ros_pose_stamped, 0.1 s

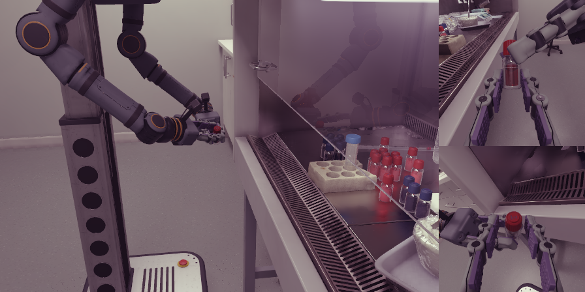R 264 -85 879, 76 58 -28, 41 -77 -49, 38. L 272 -55 848, 12 -99 -12, -99 -11 -5, 24. Camera 161 -1139 1249, 10 92 -37, 99 -12 -2
right_pose: {position: {x: 0.2640, y: -0.0852, z: 0.8793}, orientation: {x: -0.799, y: -0.048, z: -0.497, w: 0.334}}
right_gripper: {position: 0.0378}
left_pose: {position: {x: 0.2716, y: -0.0550, z: 0.8483}, orientation: {x: 0.546, y: -0.513, z: 0.507, w: 0.426}}
left_gripper: {position: 0.0245}

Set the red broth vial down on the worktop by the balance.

right_pose: {position: {x: 0.2663, y: -0.0808, z: 0.8706}, orientation: {x: -0.754, y: -0.020, z: -0.568, w: 0.329}}
left_pose: {position: {x: 0.2715, y: -0.0550, z: 0.8484}, orientation: {x: 0.546, y: -0.513, z: 0.507, w: 0.427}}
left_gripper: {position: 0.0141}
